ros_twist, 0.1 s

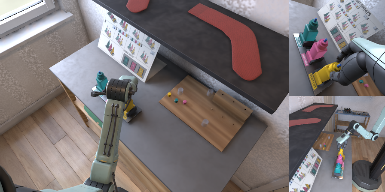R 435 372 131, 0 0 -100, 67 74 0, 14, tips 20 34 148, 23 80 150, 8 54 76, -14 52 67. Base. Camera 237 -91 888, 30 46 -83, 83 -56 -1

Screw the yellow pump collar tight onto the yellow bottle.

twist: {linear: {x: -0.006, y: 0.000, z: 0.000}, angular: {x: 0.00, y: -0.01, z: -0.47}}
gripper: {position: 0.000}
thumb: {thumb_x: 0.000, thumb_y: 0.000, thumb_z: 0.000}
index: {index_x: 0.000, index_y: 0.000, index_z: 0.000}
middle: {middle_x: 0.000, middle_y: 0.000, middle_z: 0.000}
ring: {ring_x: 0.000, ring_y: 0.000, ring_z: 0.000}
cmd_vel: {linear: {x: 0.000, y: 0.000}, angular: {z: 0.00}}
